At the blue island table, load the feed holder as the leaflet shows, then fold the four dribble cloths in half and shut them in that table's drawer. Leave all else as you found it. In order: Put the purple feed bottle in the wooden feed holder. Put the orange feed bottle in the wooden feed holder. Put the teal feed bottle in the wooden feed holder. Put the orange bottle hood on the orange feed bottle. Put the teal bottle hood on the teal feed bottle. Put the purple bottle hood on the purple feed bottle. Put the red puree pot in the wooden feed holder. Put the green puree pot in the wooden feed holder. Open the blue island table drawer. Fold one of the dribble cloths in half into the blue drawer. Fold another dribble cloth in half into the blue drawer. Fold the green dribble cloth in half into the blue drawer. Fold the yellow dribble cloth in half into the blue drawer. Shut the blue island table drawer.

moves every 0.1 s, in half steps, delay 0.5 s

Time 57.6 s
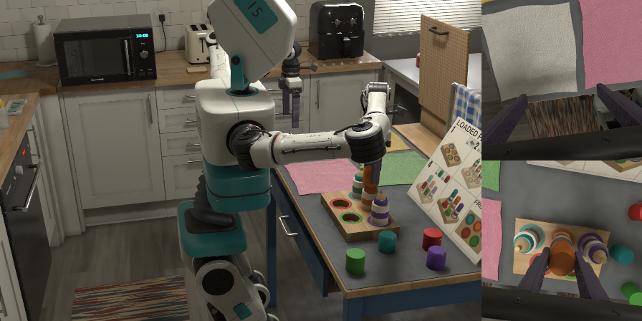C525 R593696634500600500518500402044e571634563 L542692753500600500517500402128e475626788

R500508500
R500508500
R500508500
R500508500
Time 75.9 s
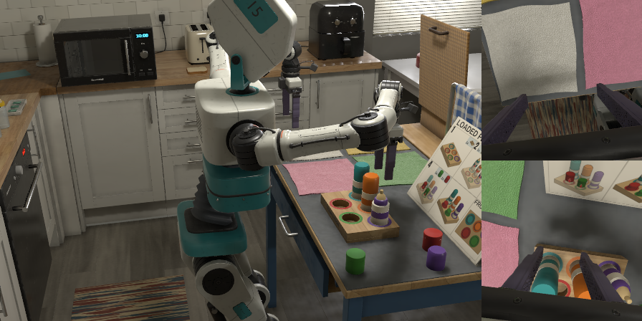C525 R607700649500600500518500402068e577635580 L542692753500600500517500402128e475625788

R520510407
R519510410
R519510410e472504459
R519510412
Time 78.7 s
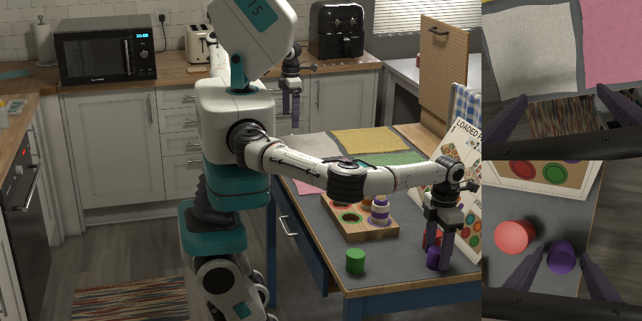C525 R625724570500600500518500402068e556649540 L542692753500600500517500402128e475625788

hold
R500500500500500500494
hold
R500500500500500500494
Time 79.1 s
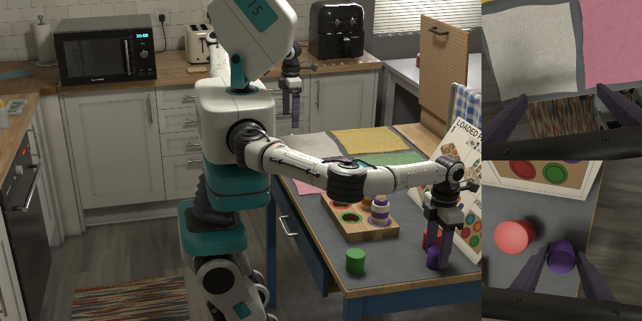C525 R625724570500600500518500402056e556649540 L542692753500600500517500402128e475625788

hold
hold
R500500500500500500504
hold
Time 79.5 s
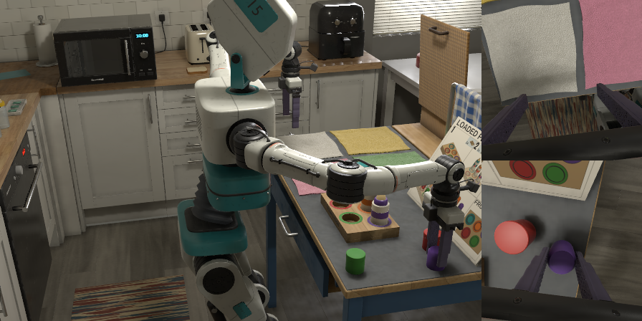C525 R625724570500600500518500402047e556649540 L542692753500600500517500402128e475625788

hold
R500470500
R499442503
R492438507
R483446512
R479450513
R480450515
R475454532
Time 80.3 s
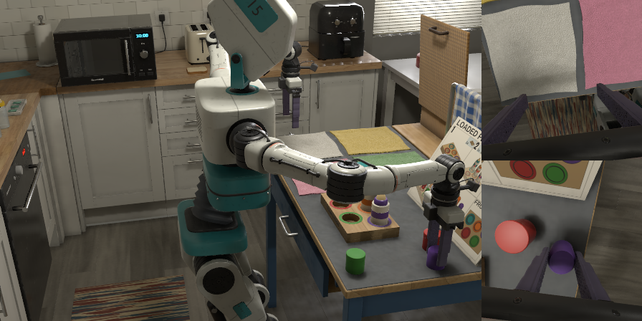C525 R625722570500600500518500402045e556648540 L542692753500600500517500402128e475625788

R468456549
R466456555
R464458556e502478508
R466458555
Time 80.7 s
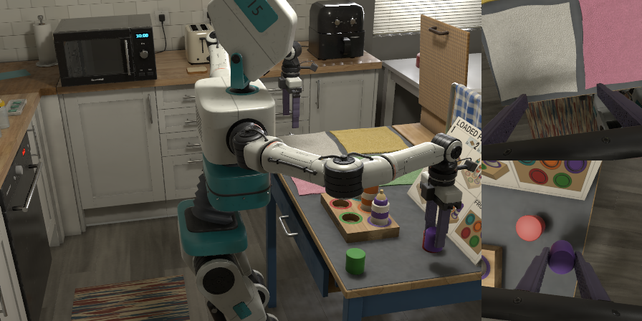C525 R622709572501600500518500402045e554645538 L542692753500600500517500402128e475625788

R466458555
R464458556
R466462555
R470476550
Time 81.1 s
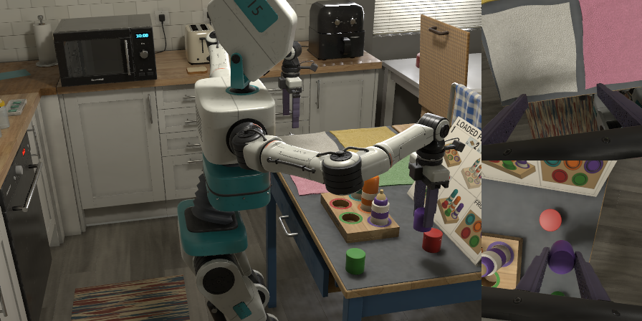C525 R616700580501600500518499402045e554642539 L542692753500600500517500402128e475625788

R475490546
R477498545
R477500545
R477500545e513486519
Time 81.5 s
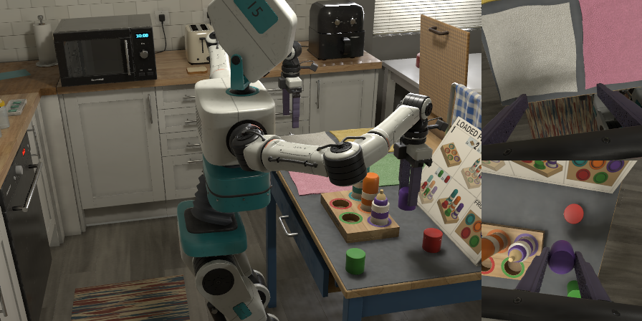C525 R608690592501600500518499402045e555637541 L542692753500600500517500402128e475625788

R478500543
R485502530
R494506519
R499508511
